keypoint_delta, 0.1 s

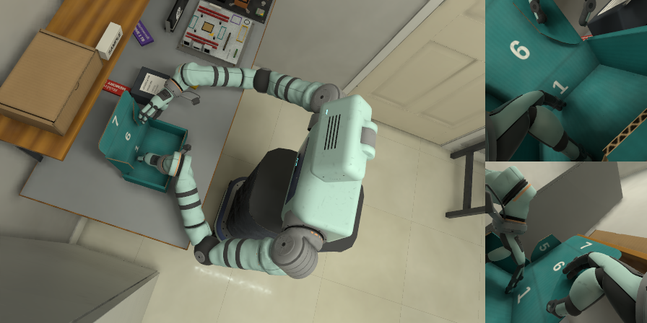R -132 1010 448, -47 74 -48, -52 -67 -53, 50, tips 13 8 104, 18 71 105, 4 70 105. L -114 1128 327, -3 100 7, 96 5 -28, 81, tips 13 11 103, 18 -89 104, 3 -91 106. Base. Camera 1961, 18 94 29, 98 -19 0

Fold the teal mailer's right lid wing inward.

R498501500503503503498497499t500500500i500500500m500502500 L497510500499498502513503497t502498501i500500500m501506502 B500500500
